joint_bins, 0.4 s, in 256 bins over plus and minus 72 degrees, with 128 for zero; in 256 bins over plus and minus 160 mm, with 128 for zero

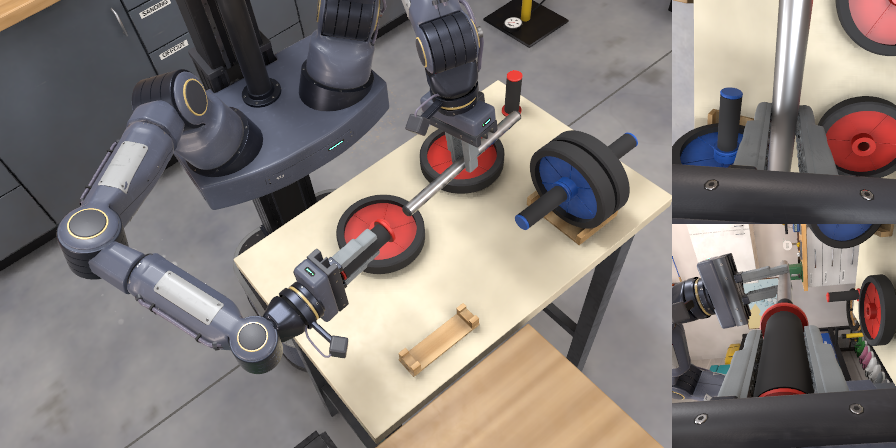R joints 39 71 62 69 13 76 -10, 550 -83 228, -18 98 0, 0 0 -100, 30. L joints -34 29 -22 87 -14 64 119, 511 133 230, 13 3 -99, -98 -17 -14, 18. Torso joints 535. Camera 1050 -310 1037, -56 21 -80, 53 83 -15

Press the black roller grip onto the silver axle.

128 128 128 128 128 128 128 1 125 131 129 125 129 129 131 1 128
